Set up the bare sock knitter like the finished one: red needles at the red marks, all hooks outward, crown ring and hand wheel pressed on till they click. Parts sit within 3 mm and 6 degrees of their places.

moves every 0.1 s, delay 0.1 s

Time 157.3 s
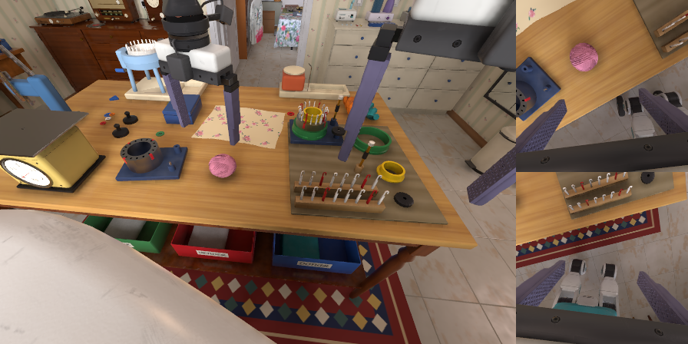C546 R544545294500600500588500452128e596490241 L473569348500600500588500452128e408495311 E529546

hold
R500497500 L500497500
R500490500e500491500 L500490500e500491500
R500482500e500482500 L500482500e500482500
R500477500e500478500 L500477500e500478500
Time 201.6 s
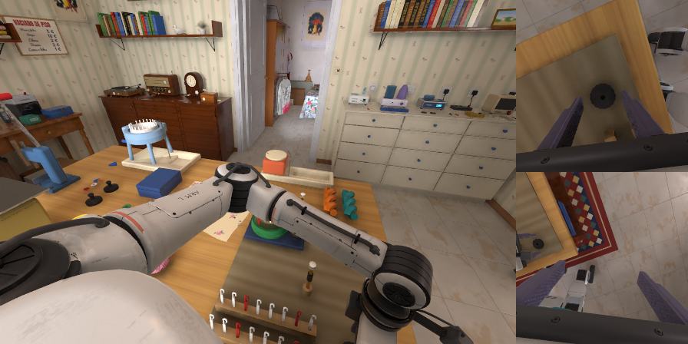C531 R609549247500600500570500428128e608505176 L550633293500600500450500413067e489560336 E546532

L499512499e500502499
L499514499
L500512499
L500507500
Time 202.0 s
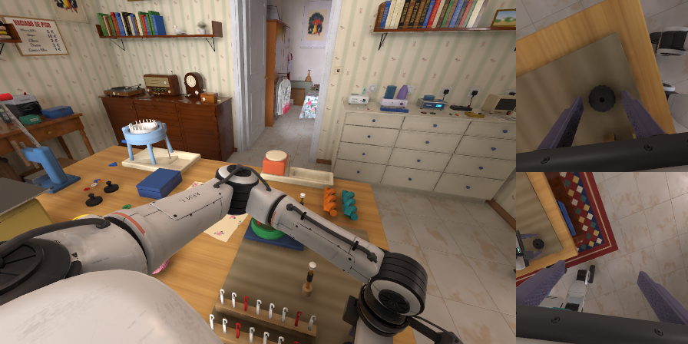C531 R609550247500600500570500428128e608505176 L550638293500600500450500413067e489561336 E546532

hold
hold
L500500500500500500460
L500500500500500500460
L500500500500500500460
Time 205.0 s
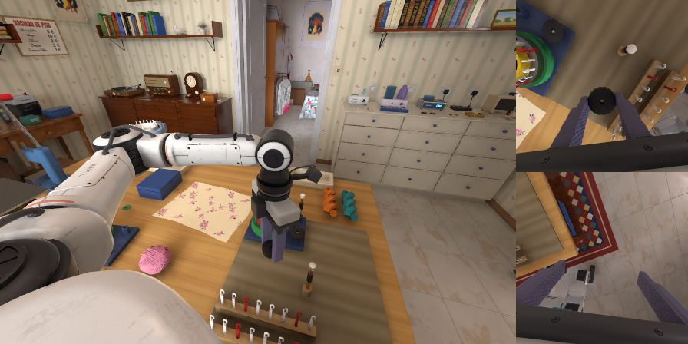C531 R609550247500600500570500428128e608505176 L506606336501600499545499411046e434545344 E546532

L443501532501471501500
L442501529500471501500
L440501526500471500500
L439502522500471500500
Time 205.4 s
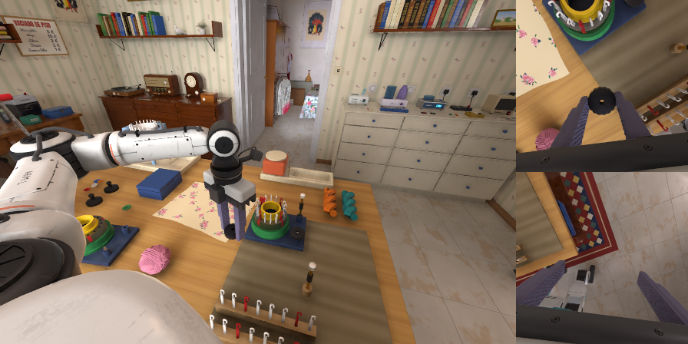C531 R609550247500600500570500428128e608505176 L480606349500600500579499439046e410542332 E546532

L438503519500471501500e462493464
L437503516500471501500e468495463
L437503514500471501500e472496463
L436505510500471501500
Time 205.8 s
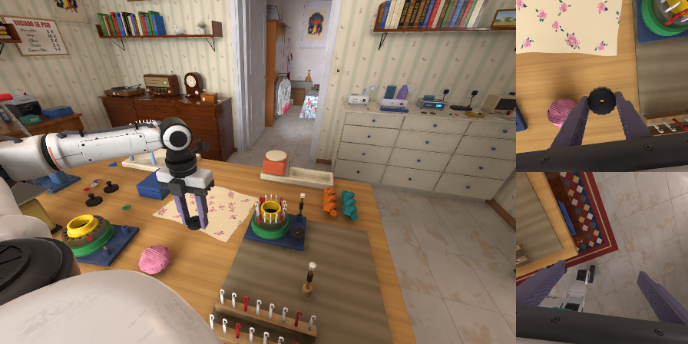C531 R609550247500600500570500428128e608505176 L453607357501600500598499480046e393538316 E546532

L436506507500471501500
L435506503500471501500
L435507501501472501500
L436509498501472501500e488497467
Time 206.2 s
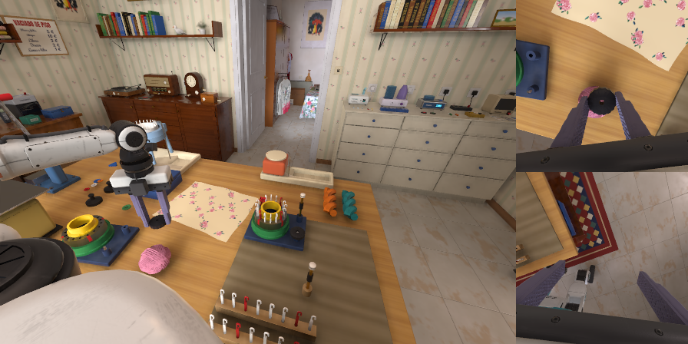C531 R609550247500600500570500428128e608505176 L424610360500600500597500524046e384535300 E546532

L436511496500473500500e491500472
L438514494500477500500e493501475
L441518492500483501500
L451523492500489501500
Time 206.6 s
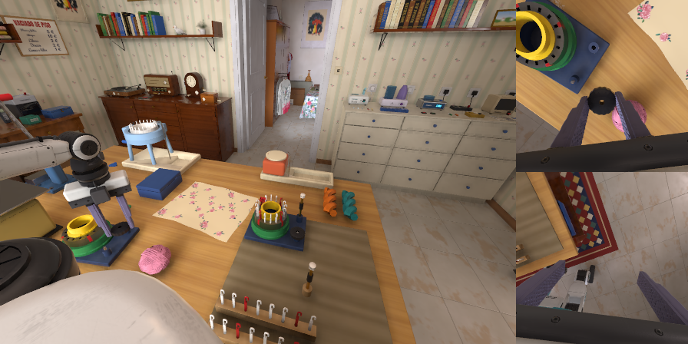C531 R609550247500600500570500428128e608505176 L396616358501600500581499559046e380535287 E546532

L464526494500494501500
L480524497
L493520499
L499511500
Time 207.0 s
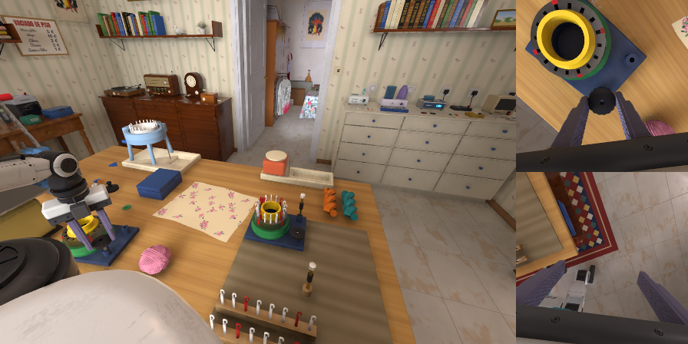C531 R609550247500600500570500428128e608505176 L383626355500600500576500565046e379536284 E546532

hold
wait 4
L500501499
L500503499
L500504500
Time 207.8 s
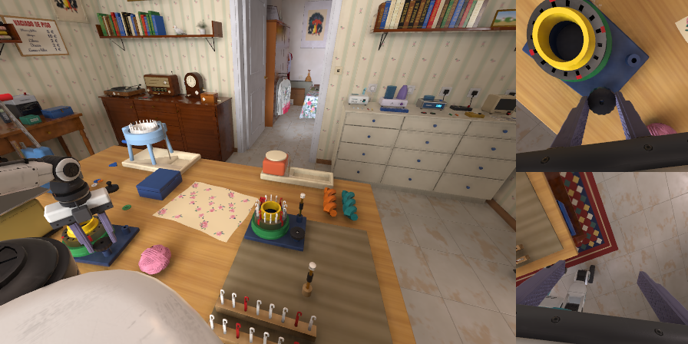C531 R609550247500600500570500428128e608505176 L383628355500600500576500565046e379537284 E546532

L501505500
L501505500
L500504500
hold
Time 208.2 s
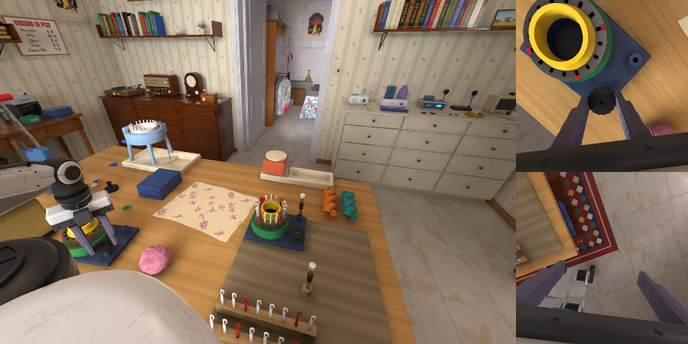C531 R609550247500600500570500428128e608505176 L383630355500600500576500565046e379537285 E546532

hold
hold
L500501500
L500504500
L500505500
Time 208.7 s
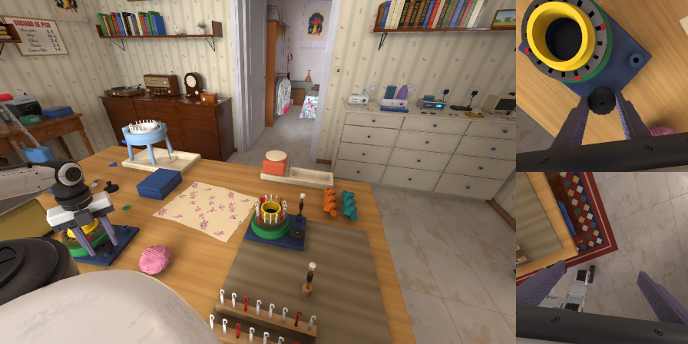C531 R609550247500600500570500428128e608505176 L383631355500600500576500565046e379538285 E546532

L500506500
L500507500
L500510500
L500512500e500506501
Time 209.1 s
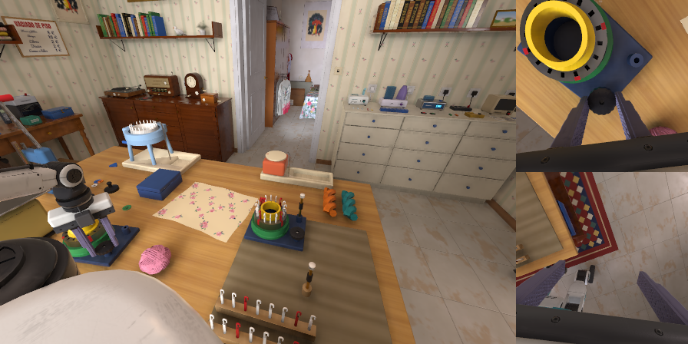C531 R609550248500600500570501428128e607505176 L383632356500600500576500565046e379538286 E546532

L500515500
L500517500
L500519500
L501521500
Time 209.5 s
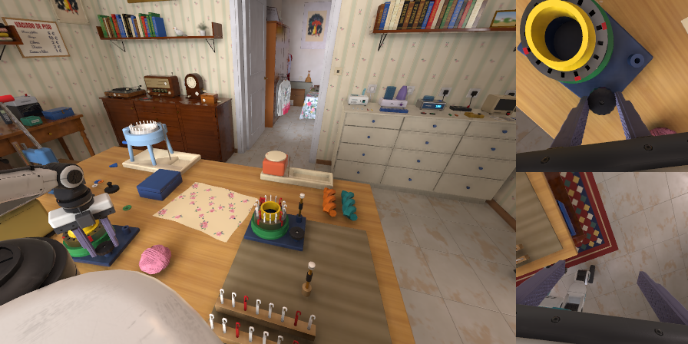C531 R609550248500600501570501428128e607506177 L382632356499600501576500565046e378539286 E546532

L501522500
L501522500
L501520500
L501518500
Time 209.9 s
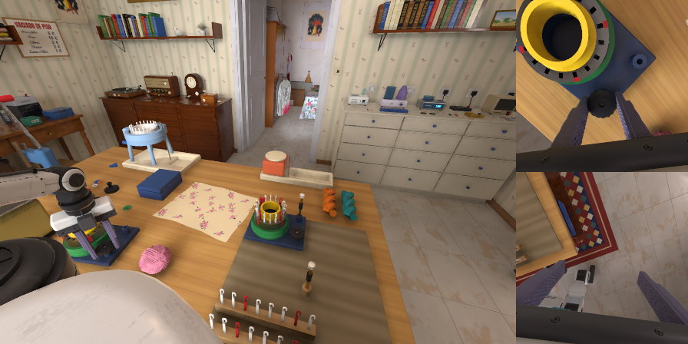C531 R609550248499600501570501428128e607506177 L382635356499600501575500566046e379539287 E546532

hold
hold
L501506500
L501499500
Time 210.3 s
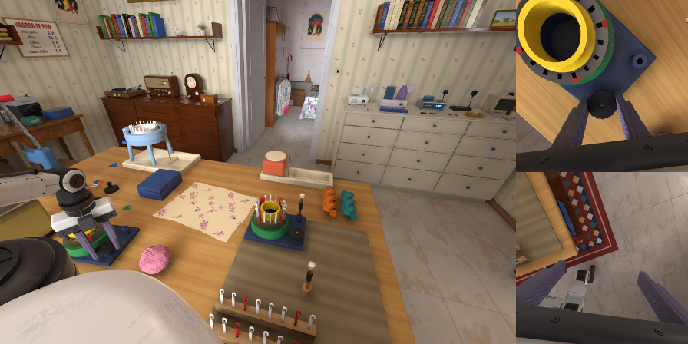C531 R609550248500600500570501428128e607505177 L382635356499600501576500565045e379539287 E546532

L501497500
hold
hold
hold
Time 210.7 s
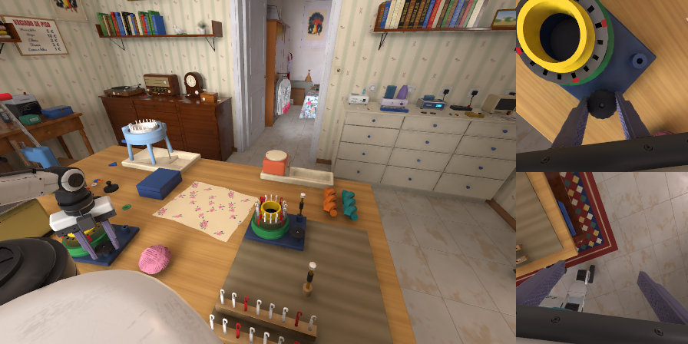C531 R609549247500600500570500428128e608505176 L383635355499600500576500565045e379539286 E546532

L500500500500500500500
hold
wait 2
L500500500500500500511
hold
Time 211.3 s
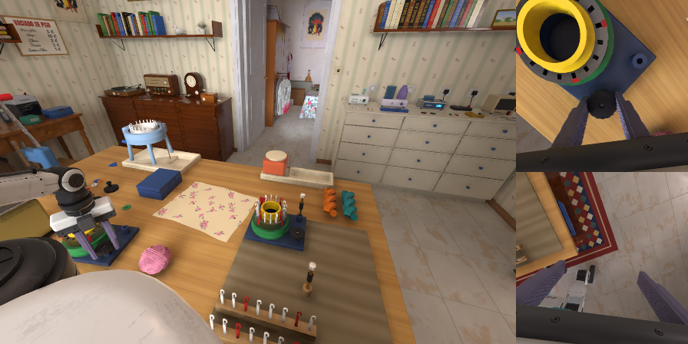C531 R609550247500600500570500428128e608505176 L383635355499600500576500565045e379539286 E546532

hold
hold
L500499499
L500493499
